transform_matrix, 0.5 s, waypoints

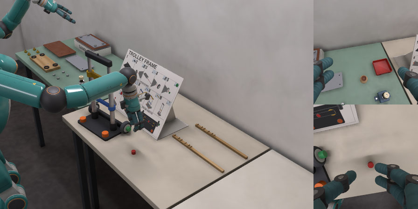R 565 -421 894, 10 2 -99, 3 -100 -1, 29, tips 0 -24 145, 12 23 147, -12 23 146. L 539 298 1143, 77 -9 -63, -11 -99 0, 105, tips 0 62 146, 12 -60 146, -12 -60 146. Base. Camera 16 -1684 1823, 39 76 -52, 89 -46 -1
right matrix: 0.994 0.033 0.102 0.565 0.031 -0.999 0.015 -0.421 0.102 -0.012 -0.995 0.894; gripper: 0.029; thumb: 0.000 -0.024 0.145; index: 0.012 0.023 0.147; middle: -0.012 0.023 0.146
left matrix: 0.627 -0.108 0.771 0.539 -0.065 -0.994 -0.086 0.298 0.776 0.004 -0.631 1.143; gripper: 0.105; thumb: 0.000 0.062 0.146; index: 0.012 -0.060 0.146; middle: -0.012 -0.060 0.146
base: 0.000 0.000 0.000

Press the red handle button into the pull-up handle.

right matrix: 1.000 0.031 0.002 0.558 0.031 -0.999 -0.005 -0.428 0.001 0.005 -1.000 0.860; gripper: 0.030; index: 0.012 0.023 0.146
left matrix: 0.627 -0.108 0.771 0.539 -0.065 -0.994 -0.086 0.298 0.776 0.004 -0.630 1.143; thumb: 0.000 0.062 0.145; index: 0.012 -0.060 0.147; middle: -0.012 -0.060 0.147
